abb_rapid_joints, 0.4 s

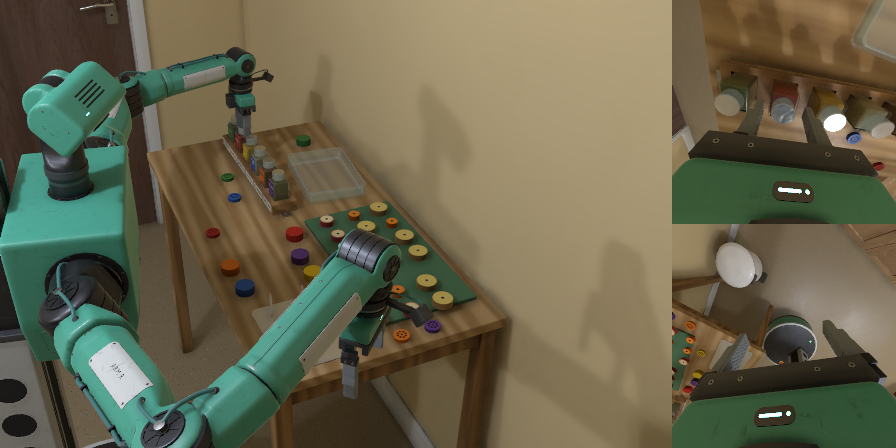R joints 116 69 -95 108 -75 105 -106, 502 -400 285, 0 0 -100, -56 -83 0, 110. L joints 56 86 -54 60 87 -91 -14, 438 832 102, -1 0 -100, 21 -98 0, 57. Torso joints 565. Base. Camera 263 -1279 1154, 18 81 -55, 98 -21 1
T_ROB_R: MoveAbsJ [115.5,69.3,-94.9,108.0,-75.1,105.1,-105.9], vmax, fine, tool0;
T_ROB_R: g_MoveTo 110.0;
T_ROB_L: MoveAbsJ [56.0,85.9,-54.1,60.2,86.7,-90.7,-14.2], vmax, fine, tool0;
T_ROB_L: g_MoveTo 56.6;
Set_torso [565.1];
Set_base [0.0,0.0,0.0];

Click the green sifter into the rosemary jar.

T_ROB_R: MoveAbsJ [115.5,69.4,-94.9,108.1,-75.2,105.0,-105.9], vmax, fine, tool0;
T_ROB_L: MoveAbsJ [58.0,94.9,-56.0,76.3,91.7,-92.8,-11.2], vmax, fine, tool0;
